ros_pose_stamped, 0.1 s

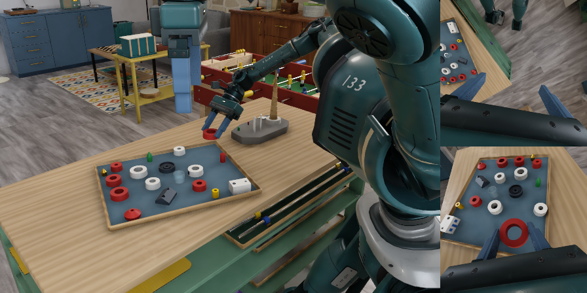R 408 -473 95, 49 50 -71, 72 -69 1, 55. L 383 163 452, 0 0 -100, 0 100 0, 110. Base. Camera 308 679 622, 6 -89 -45, -100 -6 -1
right_pose: {position: {x: 0.4078, y: -0.4730, z: 0.0948}, orientation: {x: -0.850, y: -0.366, z: -0.351, w: 0.143}}
right_gripper: {position: 0.0552}
left_pose: {position: {x: 0.3832, y: 0.1630, z: 0.4522}, orientation: {x: 0.000, y: 1.000, z: 0.000, w: 0.000}}
left_gripper: {position: 0.1100}
base: {forward: 0.0000, left: 0.0000, turn_left: 0.000}

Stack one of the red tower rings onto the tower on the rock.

right_pose: {position: {x: 0.3929, y: -0.4876, z: 0.1467}, orientation: {x: -0.857, y: -0.346, z: -0.355, w: 0.139}}
right_gripper: {position: 0.0452}
left_pose: {position: {x: 0.3832, y: 0.1629, z: 0.4522}, orientation: {x: 0.000, y: 1.000, z: 0.000, w: 0.001}}
base: {forward: -0.0001, left: 0.0001, turn_left: 0.000}
